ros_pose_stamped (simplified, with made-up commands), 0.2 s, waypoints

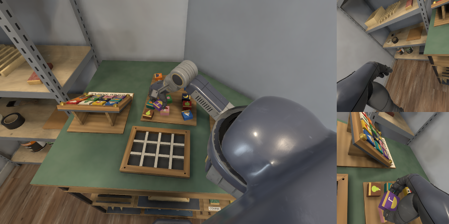R 475 -354 88, 1 -1 -100, 100 3 1, 38, tips 15 20 124, 23 72 125, 6 72 125, -10 42 56, -22 41 51. L 373 341 204, 0 0 -100, -100 0 0, 96, tips 15 12 123, 21 -106 124, 4 -106 125, -13 -107 122, -28 -104 102. Base. Head -43 49. Camera 90 -53 591, 48 -45 -76, -68 -73 0
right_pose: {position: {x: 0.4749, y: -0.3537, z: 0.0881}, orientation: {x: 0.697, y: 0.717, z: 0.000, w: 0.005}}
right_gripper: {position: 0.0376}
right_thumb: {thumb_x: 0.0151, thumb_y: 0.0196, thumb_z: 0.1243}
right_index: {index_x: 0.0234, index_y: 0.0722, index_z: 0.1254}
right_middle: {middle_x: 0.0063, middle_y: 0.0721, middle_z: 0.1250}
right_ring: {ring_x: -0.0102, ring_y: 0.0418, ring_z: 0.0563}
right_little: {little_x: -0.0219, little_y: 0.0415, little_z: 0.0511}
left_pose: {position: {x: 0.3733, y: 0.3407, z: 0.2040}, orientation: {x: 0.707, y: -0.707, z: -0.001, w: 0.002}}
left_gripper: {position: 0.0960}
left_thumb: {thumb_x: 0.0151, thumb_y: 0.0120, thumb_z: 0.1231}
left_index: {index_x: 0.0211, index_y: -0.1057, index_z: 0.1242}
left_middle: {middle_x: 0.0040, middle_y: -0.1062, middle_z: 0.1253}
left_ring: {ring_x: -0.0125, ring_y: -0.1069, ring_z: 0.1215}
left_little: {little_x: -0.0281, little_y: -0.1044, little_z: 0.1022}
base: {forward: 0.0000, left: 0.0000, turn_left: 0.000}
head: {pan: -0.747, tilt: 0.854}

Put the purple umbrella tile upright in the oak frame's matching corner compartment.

right_pose: {position: {x: 0.4429, y: -0.2917, z: 0.0876}, orientation: {x: 0.642, y: 0.766, z: 0.000, w: 0.000}}
right_gripper: {position: 0.0228}
right_thumb: {thumb_x: 0.0163, thumb_y: 0.0313, thumb_z: 0.1223}
right_index: {index_x: 0.0228, index_y: 0.0668, index_z: 0.1245}
right_middle: {middle_x: 0.0061, middle_y: 0.0657, middle_z: 0.1233}
right_ring: {ring_x: -0.0106, ring_y: 0.0420, ring_z: 0.0561}
right_little: {little_x: -0.0216, little_y: 0.0416, little_z: 0.0508}
left_pose: {position: {x: 0.3732, y: 0.3406, z: 0.2042}, orientation: {x: 0.707, y: -0.707, z: 0.000, w: 0.002}}
base: {forward: 0.0001, left: 0.0001, turn_left: 0.000}
head: {pan: -0.744, tilt: 0.855}
